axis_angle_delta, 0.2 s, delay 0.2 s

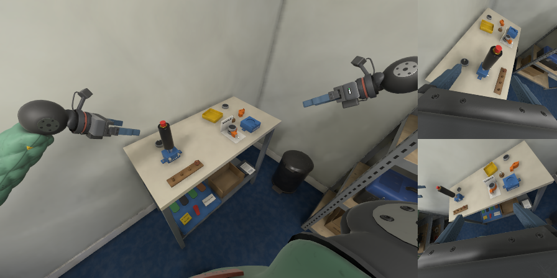R 482 -540 1129, 62 44 -64, 32 -90 -31, 110. L 642 113 1061, 36 -70 -62, -82 -56 14, 110. Base. Camera 134 -29 1422, 68 -23 -69, -32 -95 0

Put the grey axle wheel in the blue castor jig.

right position: 3.9 7.0 -2.7; rotation: -0.44 0.03 0.90 11.8; gripper: 4.6
left position: 0.1 0.0 -0.1; rotation: -0.98 0.20 0.06 0.1
base: 0.0 0.0 0.0
